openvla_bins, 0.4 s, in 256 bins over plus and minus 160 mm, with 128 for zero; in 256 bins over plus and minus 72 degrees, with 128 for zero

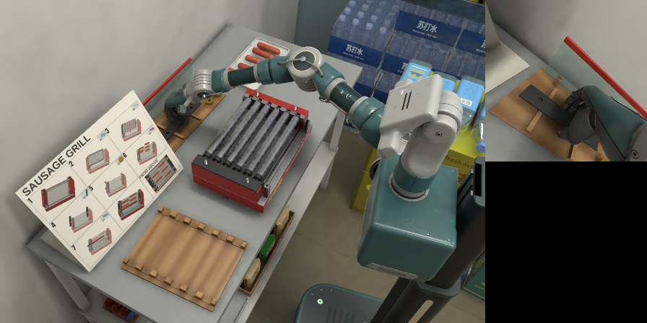R -214 -141 1586, 0 61 79, -88 -37 28, 34, tips 15 23 125, 21 72 125, 4 71 126, -13 71 122, -28 74 109. Base. Camera 1196, 1 -61 -79

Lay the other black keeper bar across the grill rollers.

128 128 128 128 128 128 44 128 131 128 128 124 128 128 122 128 128 124 128 128 124 128 128 128 128
